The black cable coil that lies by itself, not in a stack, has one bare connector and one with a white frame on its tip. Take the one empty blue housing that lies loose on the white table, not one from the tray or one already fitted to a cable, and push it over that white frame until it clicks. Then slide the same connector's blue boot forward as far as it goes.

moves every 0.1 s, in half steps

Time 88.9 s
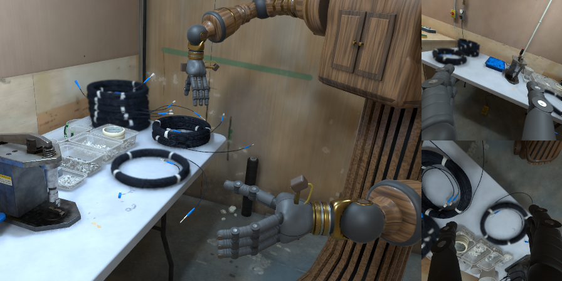C521 R489592598500600500544500410126t500425645i523574647m500574647r477574647e553505649 L518592395401507509507478597126t500576645i523426647m500426647r477426647e651582430

hold
Ri500503499r500503499
Ri500511495r500511495
Ri500517491r500517491
Ri500519489r500519489
Ri500516489r500516489
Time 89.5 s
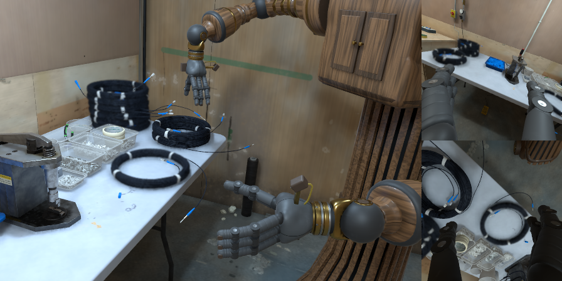C521 R489592598500600500544500410126t500425645i523589639m500574647r477589639e553505649 L518592395401507509507478597126t500576645i523426647m500426647r477426647e651582430

Ri500512491r500512491
Ri500508493r500508493
Ri500505496r500505496
hold
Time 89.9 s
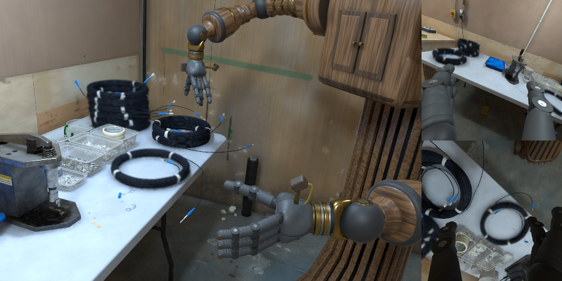C521 R489592598500600500544500410126t500424645i523602629m500574647r477602629e553505649 L518592395401507509507478597126t500576645i523426647m500426647r477426647e651582430

Li500498499r500498499
Li500490495r500490495
Li500486493r500486493
Li500480489r500480489
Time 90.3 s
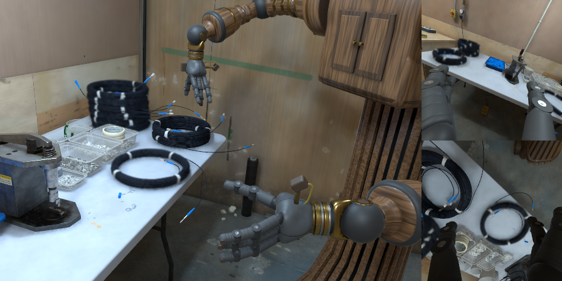C521 R489592598500600500544500410126t500424645i523603629m500574647r477603629e553505649 L518592395401507509507478597126t500576645i523415641m500426647r477415641e651582430

Li500485491r500485491
Li500487491r500487491
Li500491493r500491493
hold
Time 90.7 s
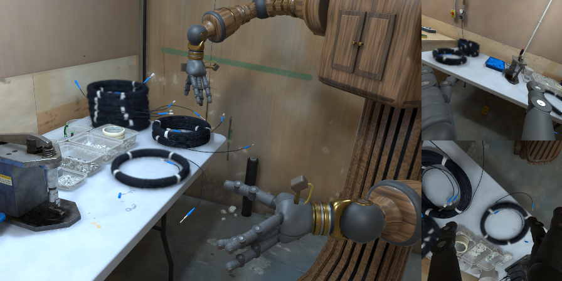C521 R489592598500600500544500410126t500424645i523603629m500574647r477603629e553505649 L518592395401507509507478597126t500576645i523399630m500426647r477399630e651582430

hold
hold
R499500496498500502500
R497502492496500501500
R496504487492500503500
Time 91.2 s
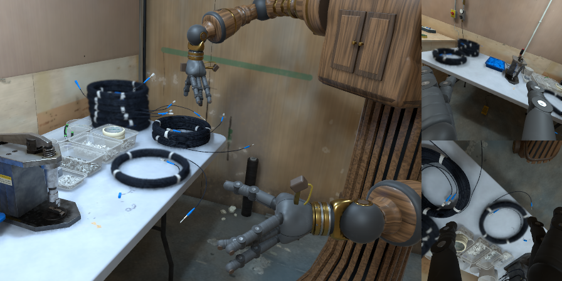C521 R489592597499600497544498410126t500424645i523603629m500574647r477603629e553507649 L518592394401507509507478597126t500576645i523398630m500426647r477398630e651582430

R494504481489502505500
R493504477487502506500
R488504468483502506500
R485504464481502507500
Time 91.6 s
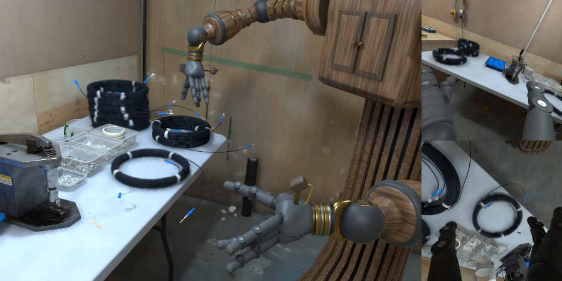C521 R486593590495599486543490410126t500424645i523603629m500574647r477603629e554509649 L518592394401507509507478597126t500576645i523398630m500426647r477398630e651582430

R483504459476502511500
R482504457476504513500
R478500453474504513500
R475494448470506514500
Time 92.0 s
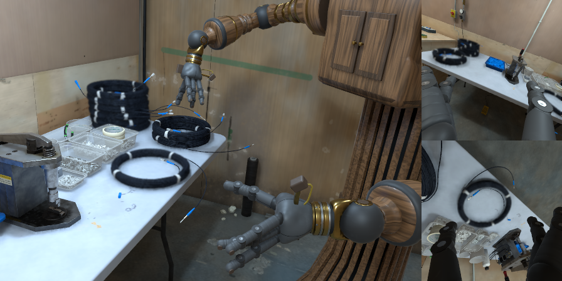C521 R482593580485593468542476412126t500424645i523603629m500574647r477603629e556515649 L518592394401507509507478597126t500576645i523398630m500426647r477398630e651582430

R471490448468508516500
R469488445465508518500
R467482445465510519500
R463476449463512521500
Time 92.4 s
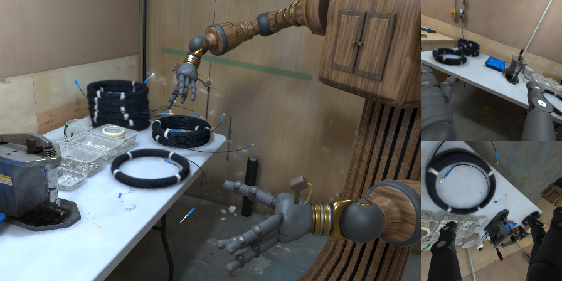C521 R475591569472581449540462417126t500424645i523603629m500574647r477603629e558522648 L518592395401507509507478597126t500576645i523398630m500426647r477398630e651582430

R460470450461514523500
R458464456461516523500
R457458462461518523500
R454454470460522525500
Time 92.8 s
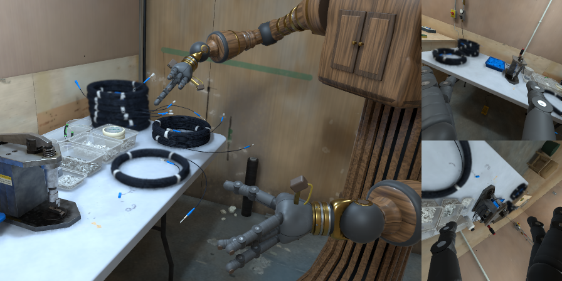C521 R464581558450553432538443428126t500424645i523603629m500574647r477603629e561531646 L518592395401507509507478597126t500576645i523398630m500426647r477398630e651582430

R453450477460524525500
R455448486460526525500
R456448496460530525500
R457448508460532525500
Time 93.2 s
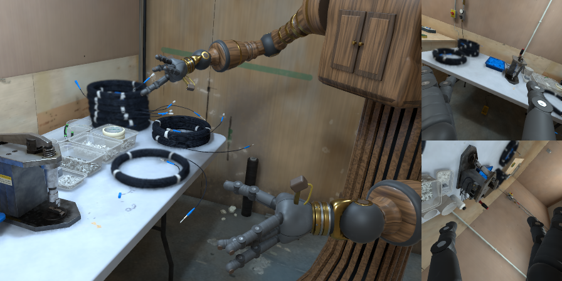C521 R453568556429521433536429439126t500424645i523603629m500574647r477603629e565542643 L518592395401507509507478597126t500576645i523398630m500426647r477398630e651582430

R459448521461534523500
R463454531461538521500
R470462540461542521500
R475468551463544519500
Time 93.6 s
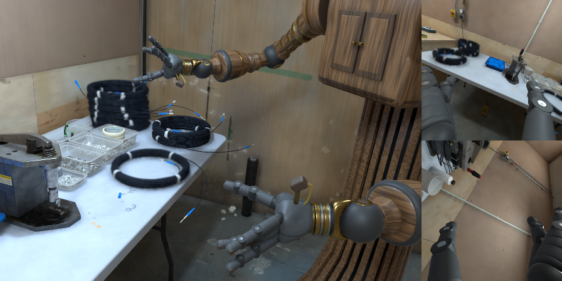C521 R445558564411491456532418453126t500424645i523603629m500574647r477603629e568553636 L518592395401507509507478597126t500576645i523398630m500426647r477398630e651582430

R480476558466544516500
R487488563466546512500
R495498568466548510500
R503508571467550508500
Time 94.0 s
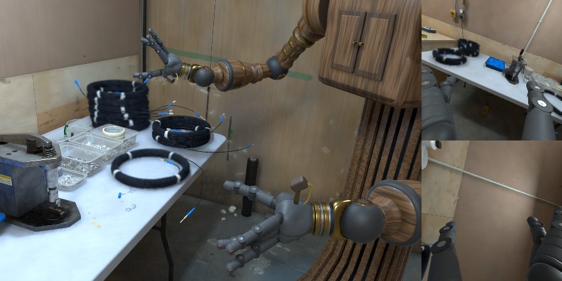C521 R442556578403478489525410464126t500424645i523603629m500574647r477603629e572563629 L518592395401507509507478597126t500576645i523398630m500426647r477398630e651582430

R511520570469552504500
R515536569470554496500
R512552562470554486500
R502568547469550474500
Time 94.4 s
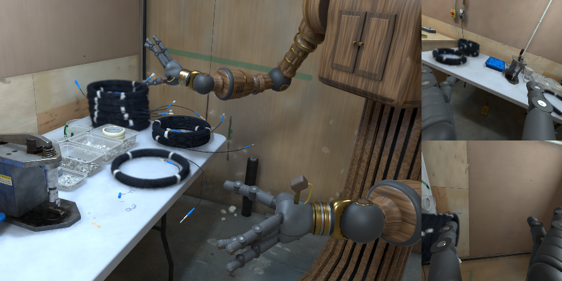C521 R445566596408487537506402481126t500424645i523603629m500574647r477603629e574572617 L518592395401507509507478597126t500576645i523398630m500426647r477398630e651582430

R491576519472540466500
R485574494475526460500
R483566476477516459500
R483560459479506459500
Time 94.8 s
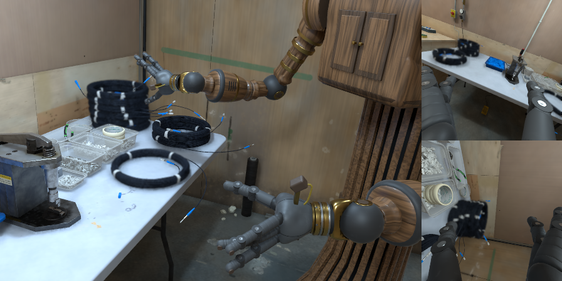C521 R441583594418522553475403500126t500424645i523603629m500574647r477603629e567577602 L518592394401507509507478597126t500576645i523398630m500426647r477398630e651582430

R485556448479500459500
R488550438479494459500
R492544426479490461500
R493536420479486463500
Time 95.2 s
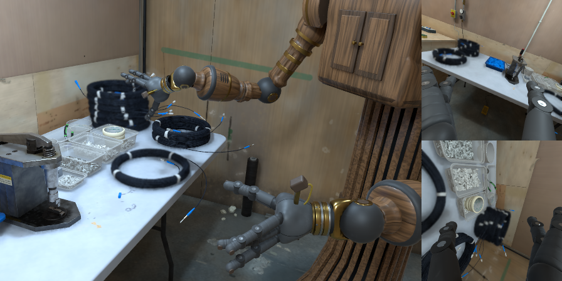C521 R439595578427553543446417512126t500424645i523603629m500574647r477603629e560578590 L518592395401507509507478597126t500576645i523398630m500426647r477398630e651582430

R495528417480482467500
R499522415482480469500
R501514415482478471500
R503508416483476474500
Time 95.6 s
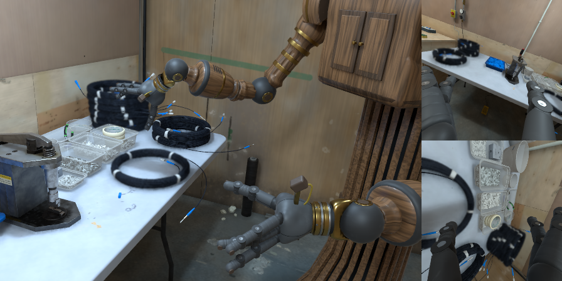C521 R439600559437574523427433512126t500424645i523603629m500574647r477603629e553577580 L518592394401507509507478597126t500576645i523398630m500426647r477398630e651582430

R505504416483476478500
R505498422485478480500
R506494428486478482500
R507492432486478486500
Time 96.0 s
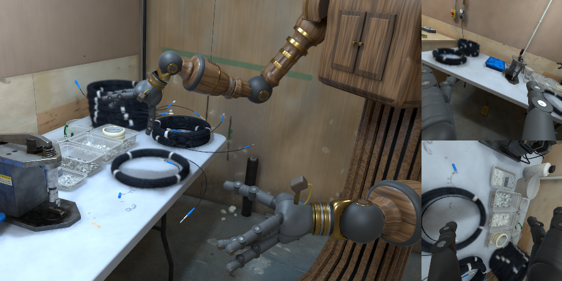C521 R440599541446584504416446505126t500424645i523603629m500574647r477603629e548574572 L518592394401507509507478597126t500576645i523398630m500426647r477398630e651582430

R508490439487480488500
R509490447489482488500
R508488455491484493500
R507490465493486493500
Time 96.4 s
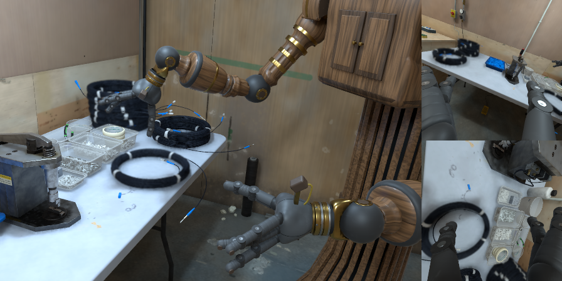C521 R442598530452587492412452498126t500424645i523603629m500574647r477603629e546572567 L518592394401507509507478597126t500576645i523398630m500426647r477398630e651582430

R506492473495490495500
R505494480496492497500
R504496488
hold
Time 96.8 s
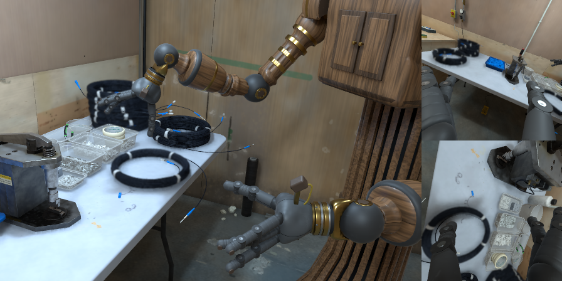C521 R443596525455588487412454494126t500424645i523603629m500574647r477603629e544571565 L518592395401507509507478597126t500576645i523398630m500426647r477398630e651582430

R500500500498500500500
hold
hold
R499498496t500502500m500498500 L492492515504504497500t500498500m500503500
